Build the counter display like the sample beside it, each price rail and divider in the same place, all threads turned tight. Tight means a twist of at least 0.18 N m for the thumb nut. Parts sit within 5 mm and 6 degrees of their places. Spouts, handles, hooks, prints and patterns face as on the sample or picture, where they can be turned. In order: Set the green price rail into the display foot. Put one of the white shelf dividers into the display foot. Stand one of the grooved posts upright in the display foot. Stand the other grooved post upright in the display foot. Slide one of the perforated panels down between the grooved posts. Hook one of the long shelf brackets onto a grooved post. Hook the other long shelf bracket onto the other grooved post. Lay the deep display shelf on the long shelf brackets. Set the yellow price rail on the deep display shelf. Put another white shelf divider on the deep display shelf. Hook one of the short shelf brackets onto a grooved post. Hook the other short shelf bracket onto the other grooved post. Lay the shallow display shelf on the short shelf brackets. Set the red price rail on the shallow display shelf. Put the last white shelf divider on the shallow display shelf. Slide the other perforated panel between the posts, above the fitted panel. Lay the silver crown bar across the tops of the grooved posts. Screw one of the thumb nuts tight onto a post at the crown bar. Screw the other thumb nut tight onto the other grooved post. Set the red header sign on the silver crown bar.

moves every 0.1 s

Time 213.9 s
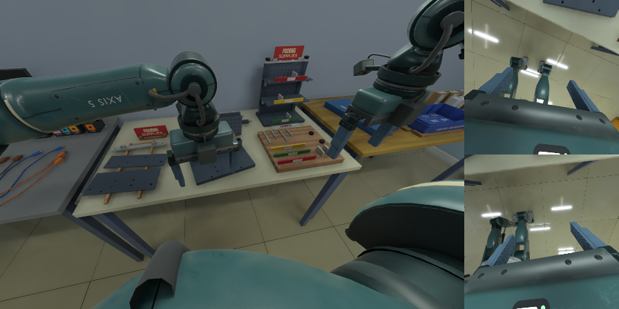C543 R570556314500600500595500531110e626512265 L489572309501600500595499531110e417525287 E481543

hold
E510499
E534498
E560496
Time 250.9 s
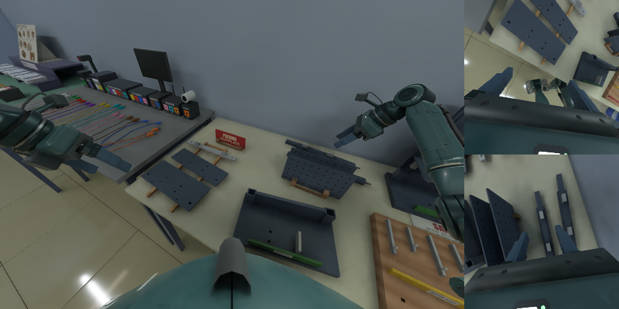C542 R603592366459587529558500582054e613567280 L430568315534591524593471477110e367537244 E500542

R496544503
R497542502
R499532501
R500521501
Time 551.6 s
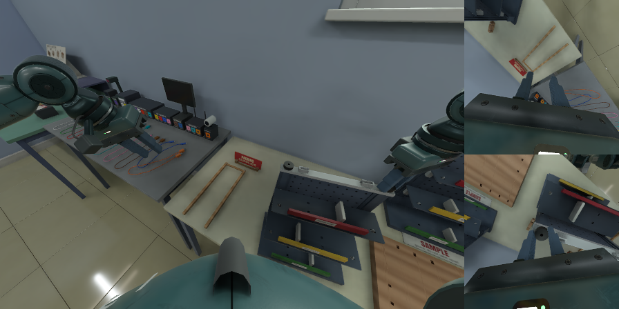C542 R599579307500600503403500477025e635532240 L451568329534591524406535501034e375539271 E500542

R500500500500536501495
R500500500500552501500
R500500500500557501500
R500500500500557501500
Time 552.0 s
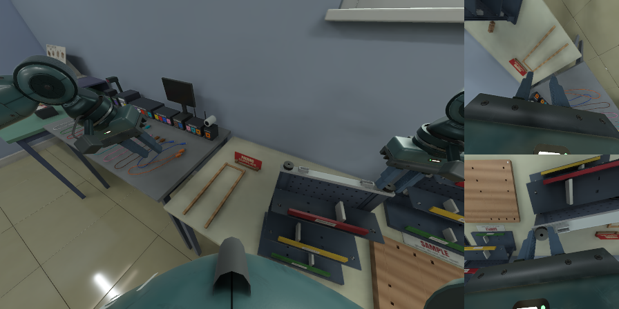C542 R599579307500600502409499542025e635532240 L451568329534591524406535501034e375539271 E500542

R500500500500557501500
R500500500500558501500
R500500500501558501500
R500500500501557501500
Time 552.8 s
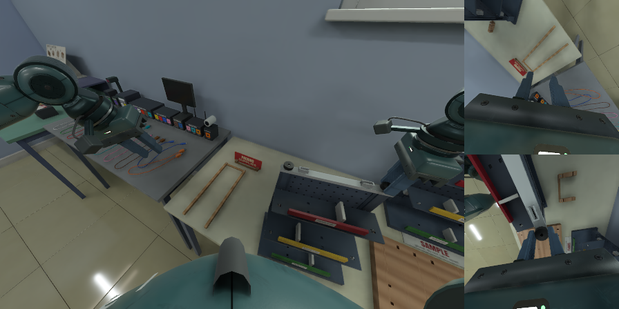C542 R599579306500600502555499584025e636532240 L451568329534591524406535501034e375539271 E500542

R500500500501558501500
R500500500501557501500
R501500500501557501500
R501500500501557501500
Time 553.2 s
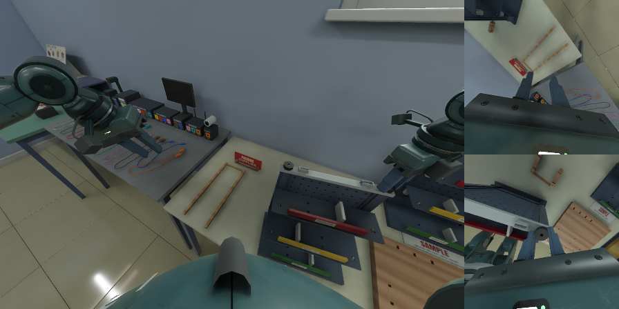C542 R599579306500600502599500513025e635532240 L451568329534591524406535501034e375539271 E500542

R500500500500557501500e501503500
R500500500500558501500
R500500500501558501500
R500500500500557500500
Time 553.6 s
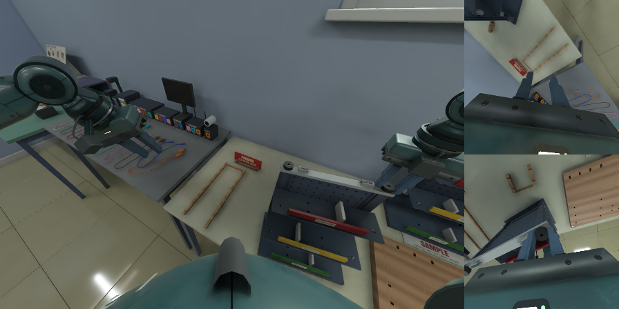C542 R599579306500600502574502433025e635532240 L451568329534591524406535501034e375539271 E500542

R500500500500557501500
R500500500501557501500
R500500500500557501500
R500500500500558501500
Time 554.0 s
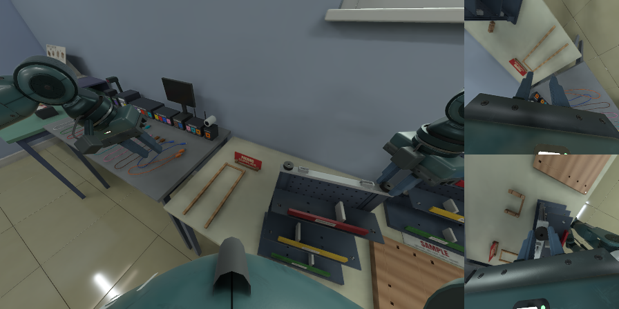C542 R599579307500600502498502400025e635532240 L451568329534591524406535501034e375539271 E500542

R500500500500558501500
R500500500500544500500
R500500500500522500500
hold
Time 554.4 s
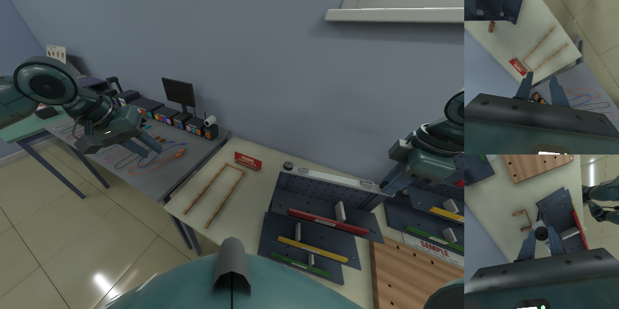C542 R599579307500600502440501420025e635531240 L451568329534591524406535501034e375539271 E500542

hold
R500500500500499500510
R500500500500499500508
hold
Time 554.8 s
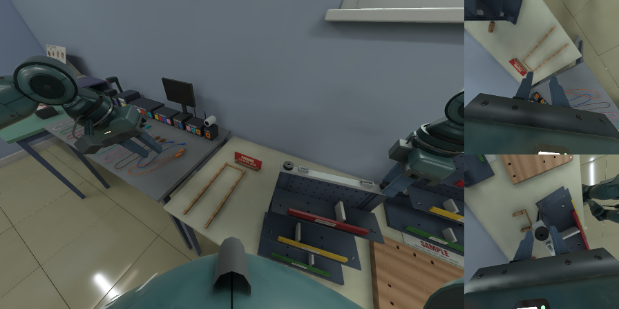C542 R599579307500600502440502420034e635531240 L451568329534591524406535501034e375539271 E500542

hold
R500500500500496500500
R500500500500477500500e501505500
R500500500500455499500
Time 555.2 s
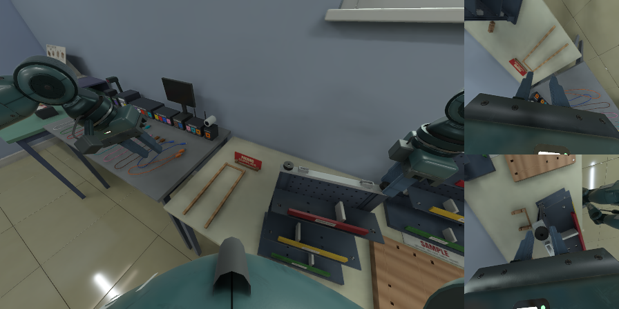C542 R599579307500600502453502412033e635532240 L451568329534591524406535501034e375539271 E500542

R501500500500445499500
R500499500500443499500
R500500500499443499500
R500500500499443499500
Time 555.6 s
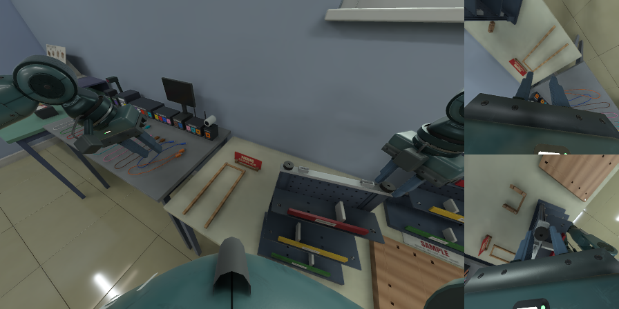C542 R599579307500600502534502406033e635532240 L451568329534591524406535501034e375539271 E500542

R500500500500443500500
R500500500500442500500
R500500500500442499500
R500500500500443499500
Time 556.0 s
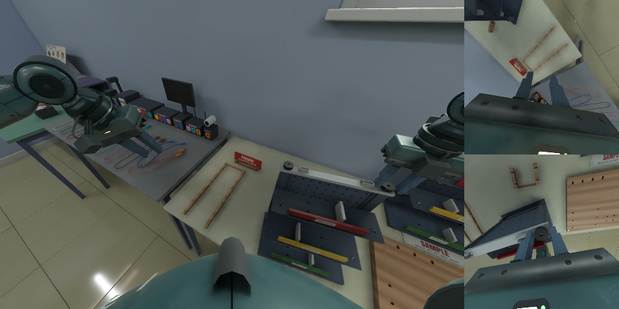C542 R599579307500600503593501464033e635532240 L451568329534591524406535501034e375539271 E500542

R500500500499443499500
R500500500499443499500
R500500500500443499500
R500500500500442499500e501503500
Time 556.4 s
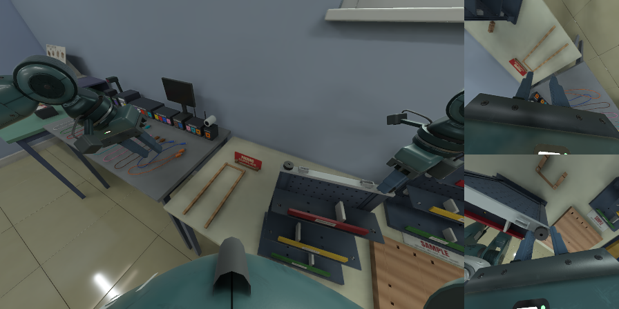C542 R599579307500600502588499547033e635531240 L451568329534591524406535501034e375539271 E500542

R500500500500442499500
R500501500500443499500
R500500500500443499500
R500500500500443499500
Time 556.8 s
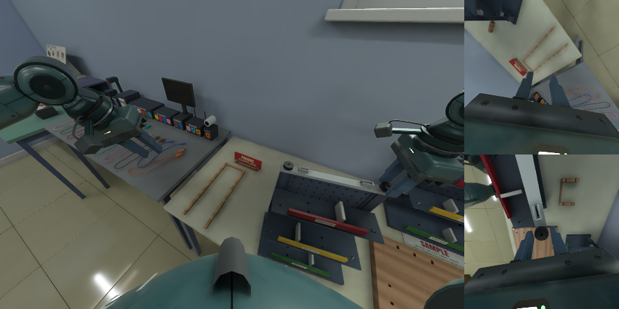C542 R599579306500600502522498598033e635532240 L451568329534591524406535501034e375539271 E500542

R500500500499443499500
R500500500499443499500
R500500500500443499500
R500500500500442499500
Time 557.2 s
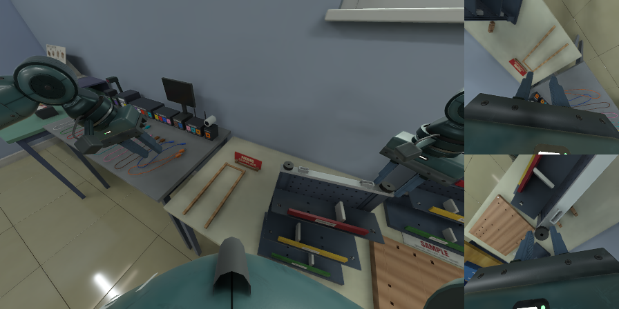C542 R599579306500600502441498580033e635532240 L451568329534591524406535501034e375539271 E500542

R500500500500442499500e501504500
R500500500500443500500
R500500500499443500500
R500499500500447499488
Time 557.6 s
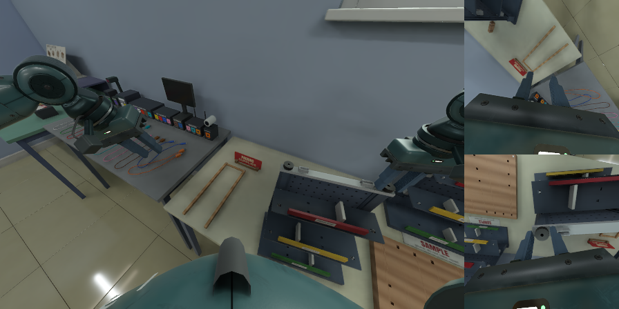C542 R599579306499600502400499507033e635532240 L451568329534591524406535501034e375539271 E500542

R500500500500467499500
R500500500500488500500
hold
R500500500500504500500
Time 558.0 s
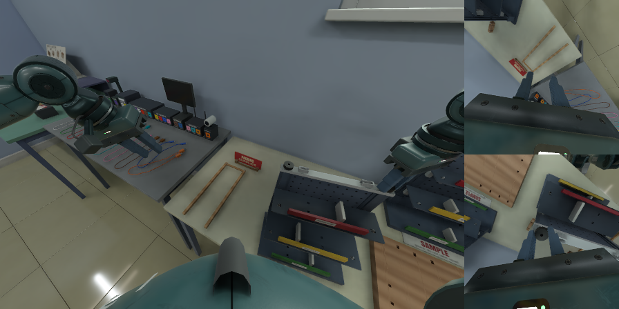C542 R599579306500600502403500477025e636532240 L451568329534591524406535501034e375539271 E500542

R500500500500524500495
R500500500500545501500
R500500500500555501500
R501500500500557501500
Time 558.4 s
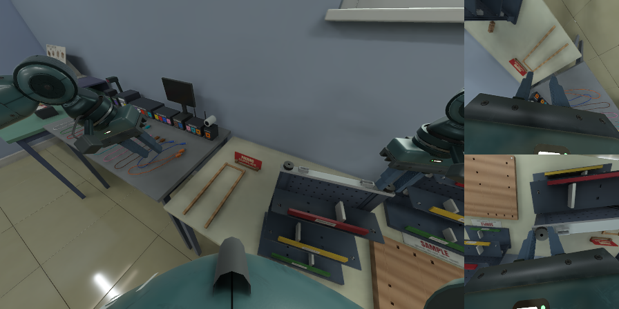C542 R599579306500600502405499532025e635532240 L451568329534591524406535501034e375539271 E500542

R501500500500558501500
R501500500500558501500
R501500500501557501500
R501500500501557501500e500503501
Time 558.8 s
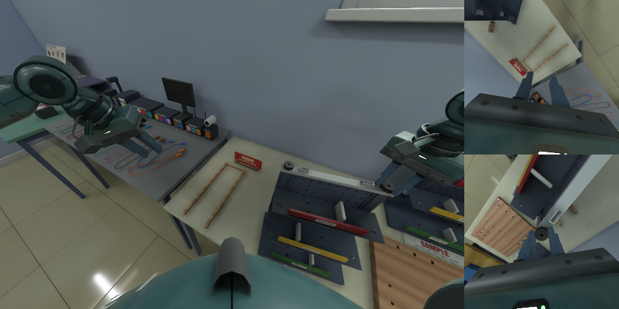C542 R599579306500600502463498593025e636532240 L451568329534591524406535501034e375539271 E500542

R501500500500558501500
R501500500501558501500
R501500500501557501500
R501500500501558501500
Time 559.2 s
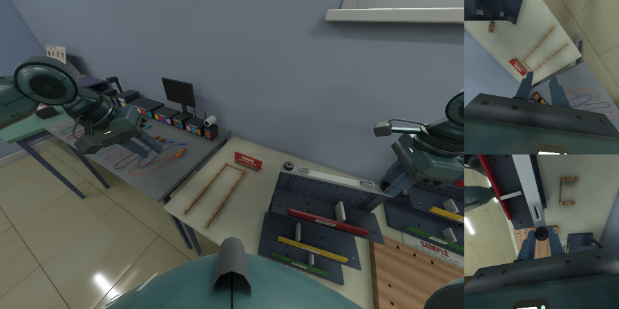C542 R599579307500600502545498589025e636532240 L451568329534591524406535501034e375539271 E500542

R501500500500559501500
R500500500500558501500
R500500500500559501500
R500501500500560501500e501504501
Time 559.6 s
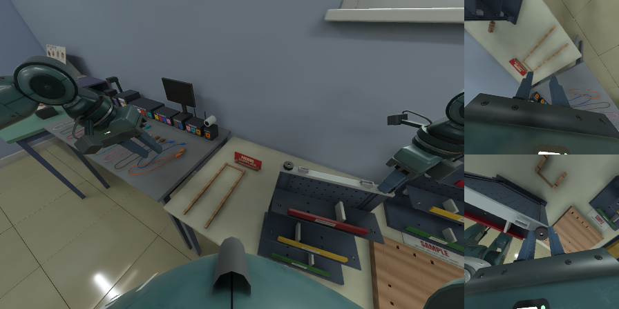C542 R599579306500600502597500525026e635532240 L451568329534591524406535501034e375539271 E500542

R500501500500560501500
R500501500500560501500
R500500500500559501500
R500500500500559501500
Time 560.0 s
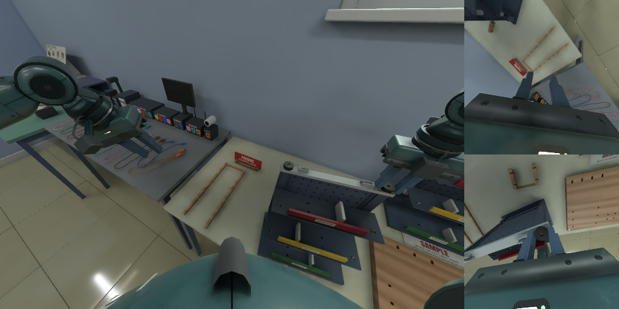C542 R599579306500600502582501443026e635533240 L451568329534591524406535501034e375539271 E500542

R501500500500560501500
R501500500501560501500
R500500500501560500500
R500500500500559501500
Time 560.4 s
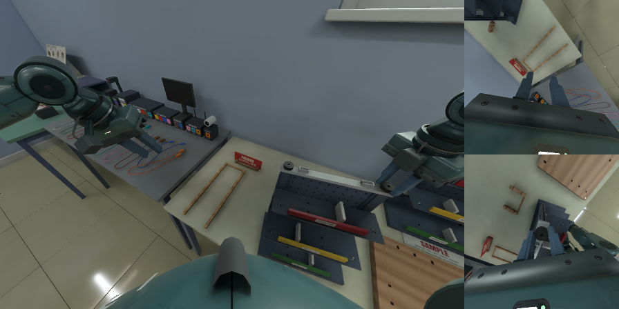C542 R599579306500600502510502401026e635532240 L451568329534591524406535501034e375539271 E500542

R500500500500559501500
R500501500501556501500
R500501500500536500500
hold
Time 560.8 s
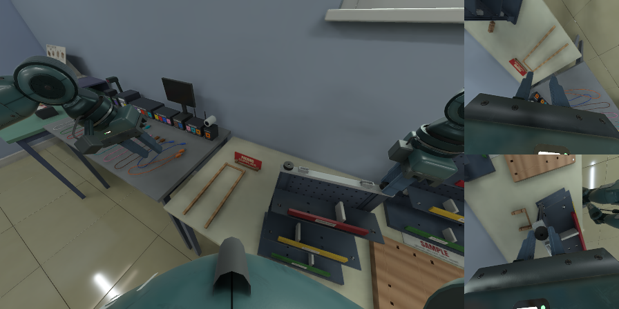C542 R599579307500600502443502418026e635531240 L451568329534591524406535501034e375539271 E500542

R501500500500504500500
hold
R500500500500501500510
R500500500500501500508
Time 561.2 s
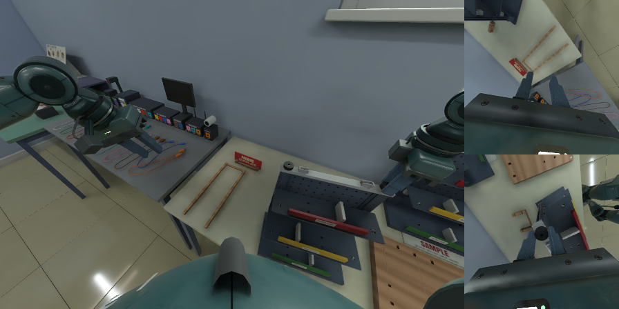C542 R599579307500600502440501420030e635531240 L451568329534591524406535501034e375539271 E500542

hold
hold
hold
hold
R500492500
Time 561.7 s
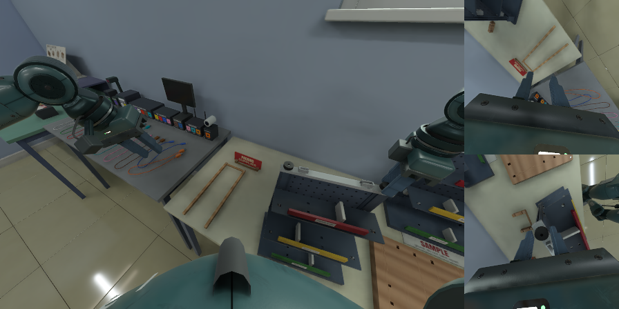C542 R599579306500600502440501420033e635531240 L451568329534591524406535501034e375539271 E500542

R500483499
R501482499501500500500
R503487498501501500500
R510496493502502501500
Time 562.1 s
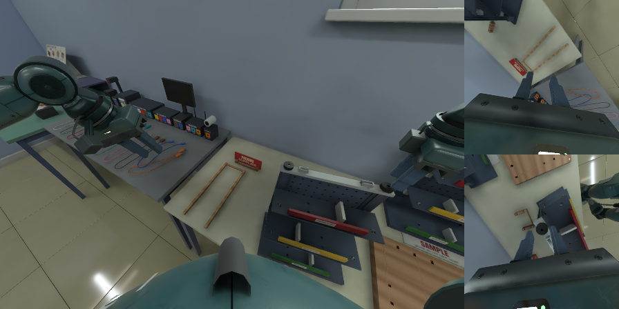C542 R600572306500600503439502421033e635531240 L451568329534591524406535501034e375539271 E500542

R517506487504504501500
R525515481506506502500e500552468
R530522476507509502500e494561458
R529529472507512503500e486558453
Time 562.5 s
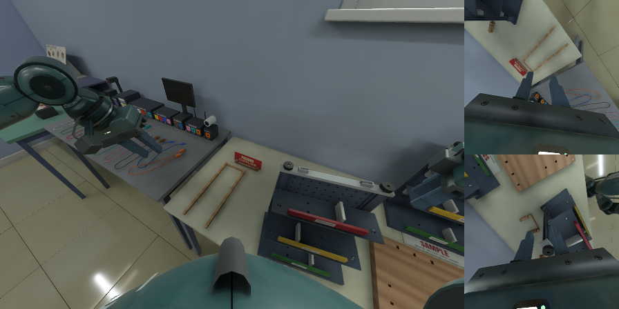C542 R611580296497599513431507428033e635552226 L451568329534591524406535501034e375539271 E500542

R525532469506514503500e480548449
R521534466503518503500
R517535464500521503500
R515533461496523502500
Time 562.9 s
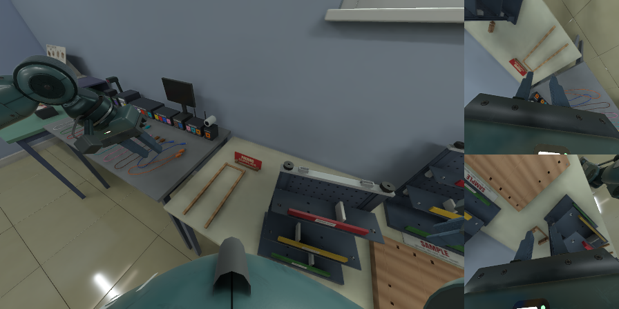C542 R619595281497599517413506451033e624571206 L451568329534591524406535501034e375539271 E500542

R515529457493523502500
R518523454491522501500
R521518453491521500500e477503468
R521513456492517499500
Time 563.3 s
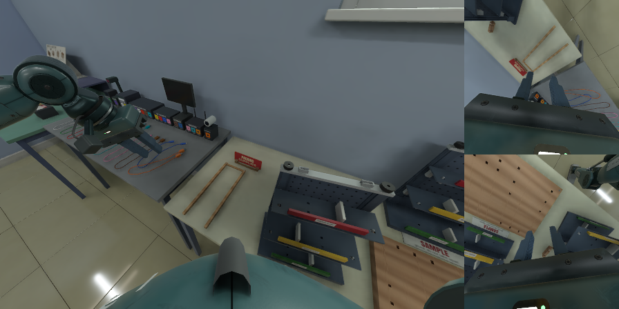C542 R627604260499600505402500481033e612577191 L451568329534591524406535501034e375539271 E500542

R519509462494514499500
R514506472496510499500
R510504482498506499500
R505501491499503500500
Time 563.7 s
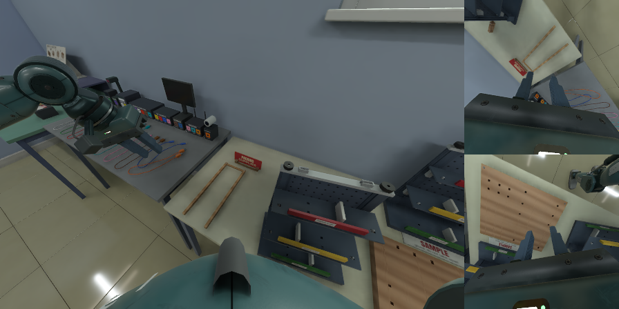C542 R633607249500600501400500494033e605577184 L451568329534591524406535501034e375539271 E500542

hold
hold
hold
R500502501 L500501500
R500506500e500505499 L500506500e500506500
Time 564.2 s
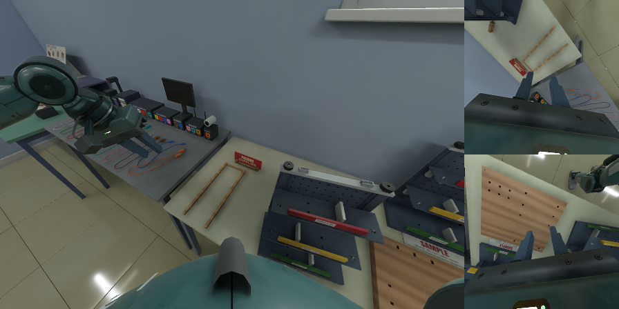C542 R633607249500600500400500495033e605577184 L451568329534591524406535501034e375539271 E500542

R500512500e500511499 L500512500e500513500
R500518500e500517499 L500518500e500518500
R500523500e499520499 L500523500e500520499
R500526500e498522499 L500526500e499522499
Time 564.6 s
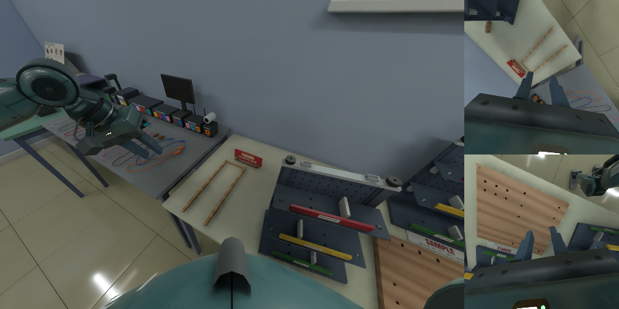C542 R633608249500600500400500495033e605577183 L451569329534591524406535501034e375540271 E500542

R500523500e499521499 L500523500e500521499
R500520500e500521500 L500520500e500520500
R500519500e500521500 L500519500e500521500
R500520501e500521500 L500520500e500521500
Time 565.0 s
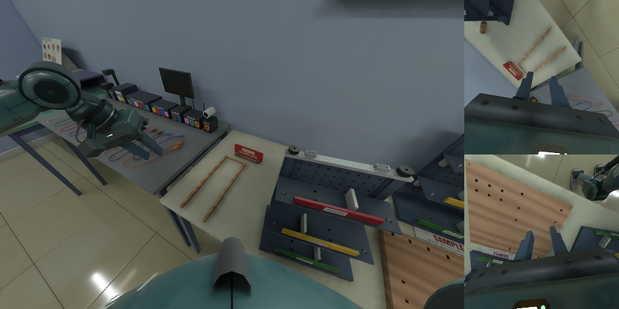C542 R633609249500600500400500495033e604577183 L451570329534591524406535501034e375540271 E500542

R500519500e500520500 L500519500e500520500
R500519500e500520500 L500519500e500519500
R500519500e500519500 L500520500e500519500
R500519500e500519500 L500519500e500519500
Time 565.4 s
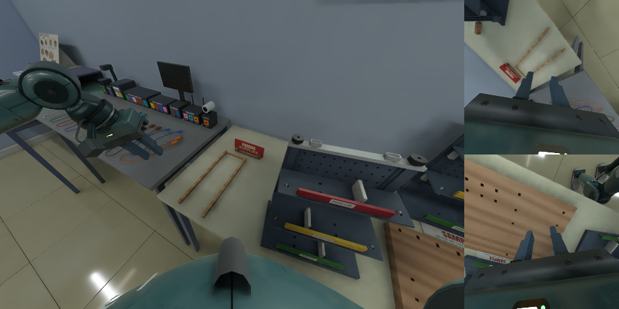C542 R633609249500600500400500495033e604577183 L451570329534591524406535501034e375540271 E500542

R500518500e500519500 L500518500e500519500
R500519500e500519500 L500518500e500519500
R500519500e500519500 L500519500e500519500
R500518500e500519500 L500519500e500519500
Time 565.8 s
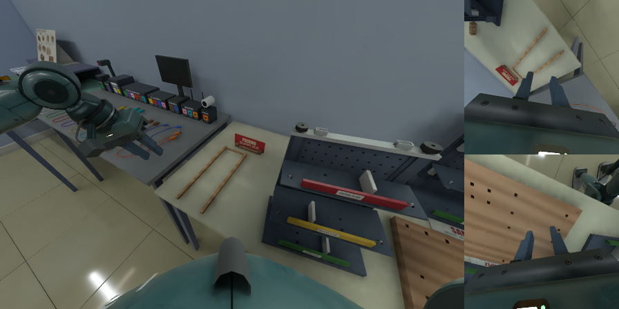C542 R633609249500600500400500495033e604577183 L451570329534591524406535501034e375540271 E500542

R500517500e500518500 L500518500e500518500
R500515500e501517500 L500515500e500517500
R500510500e502514500 L500509500e501514501
Re502507500
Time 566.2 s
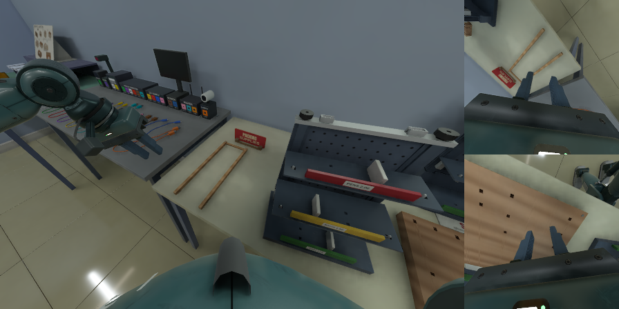C542 R633607249500600500400500495033e605577183 L451568329534591524406535501034e375540271 E500542

hold
hold
hold
hold
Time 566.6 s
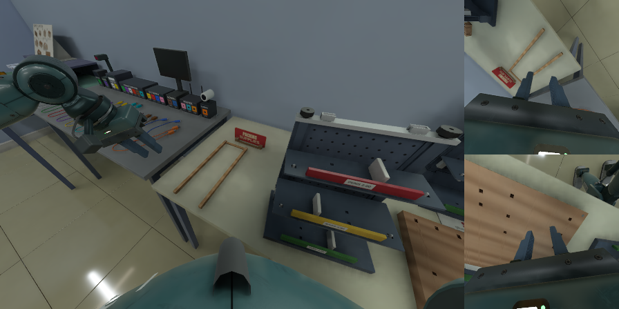C542 R633607249500600500400500495033e605576183 L451568329534591524406535501034e375540271 E500542

L500501500 B501500498
B504499490
B509497477
B515495463
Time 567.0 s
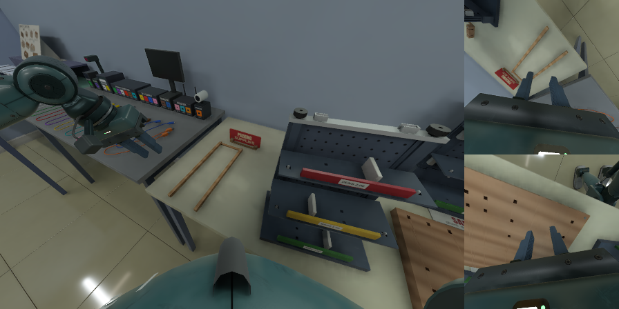C542 R633607249500600500400500495033e605577184 L451568329534591524406535501034e374540269 E500542

B520494450
B524493439
B527492432
B529491428
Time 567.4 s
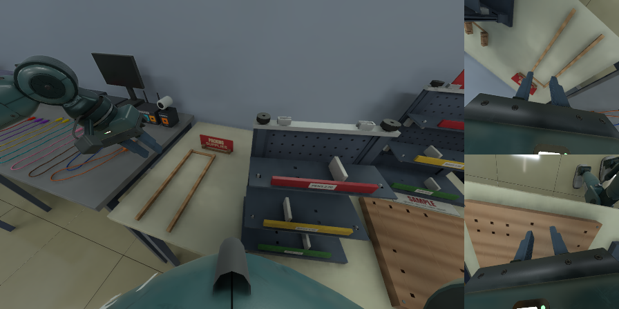C542 R633607249500600500400500495033e606577185 L451568329534591524406535501034e374540266 E500542

B529490427
B528491429
B526492434
B523493442
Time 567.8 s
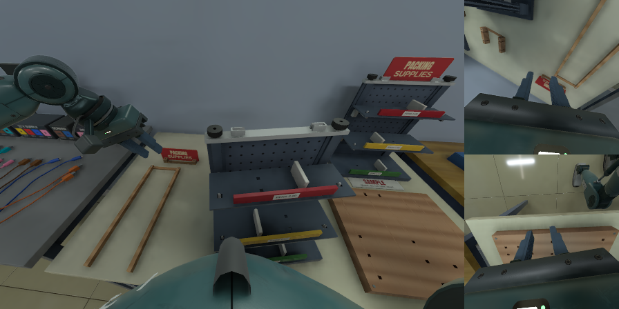C542 R633607249500600500400500495033e605577184 L451568329534591524406535501034e374540267 E500542

B519494453
B513496465
B508498479
hold
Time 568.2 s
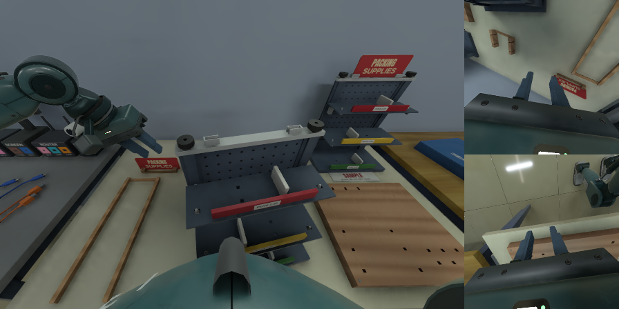C542 R633607249500600500400500495033e605577183 L451568329534591524406535501034e375540271 E500542

hold
hold
hold
hold
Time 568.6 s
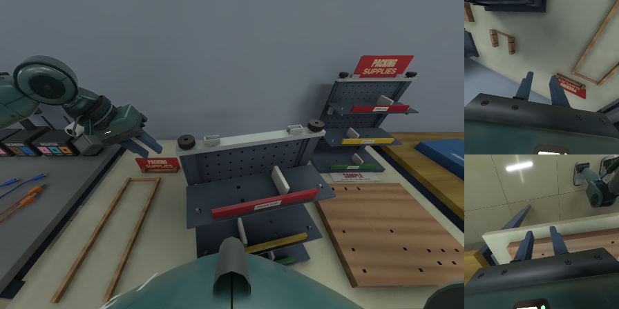C542 R633607249500600500400500495033e605576183 L451568329534591524406535501034e375540271 E500542

L498502503498496499494
L495505507495492497500
L492508513493488496500
L489510517491484495500
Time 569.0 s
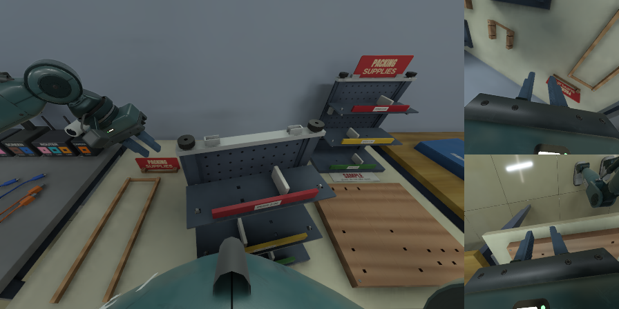C542 R633607249500600500400500495033e605576183 L448570333535591522409539485028e376540272 E500542

L487512519489480494500
L485513521487478493500
L484514523487478494500
L484515525487478495500
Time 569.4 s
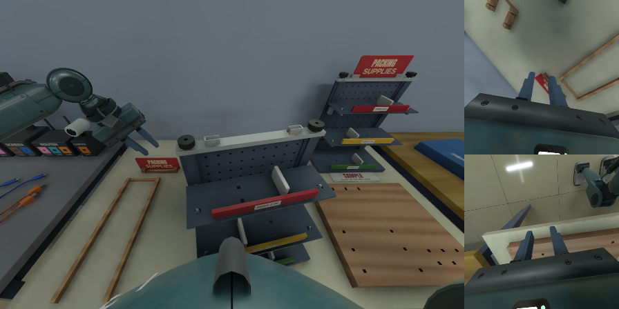C542 R633607249500600500400500495033e605576183 L442576343538591515424540449028e377542275 E500542

L484515525487478495500
L483515525486478495500
L483515524486478496500
L485515523487478496500e510501514
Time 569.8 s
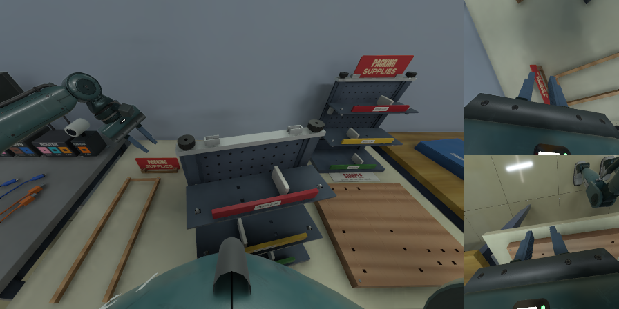C542 R633607249500600500400500495033e605577183 L435583354540591508448530420028e382545281 E500542

L486513522487478497500e511501514
L486512521486477497500e513502516
L488514518486478497500e513501516
L489517516487479498500
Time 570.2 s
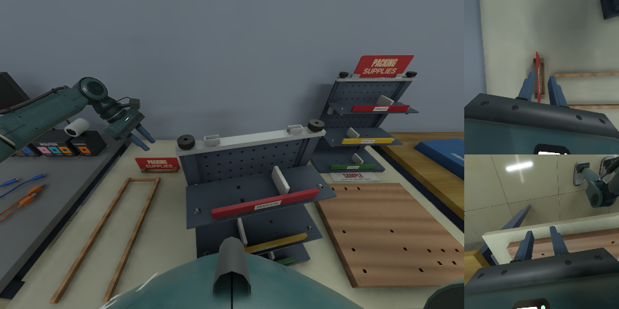C542 R633607249500600500400500495033e605576183 L430588362542591503479512403028e387545287 E500542

L491522513488482499500
L494526509490485499500
L497523505494490500500
L498516502498495500500
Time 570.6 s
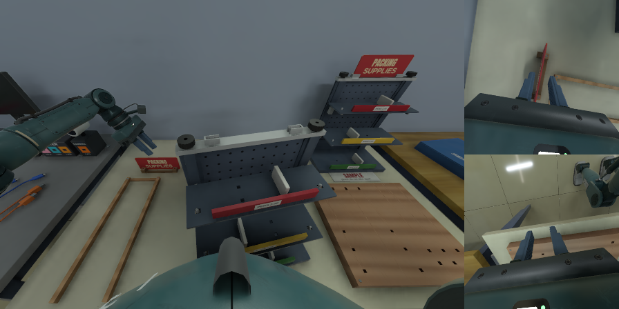C542 R633606249500600500400500495033e605576183 L427598366543590499499500400028e392548292 E500542

L499509501
L499503501500500500500
hold
hold
hold
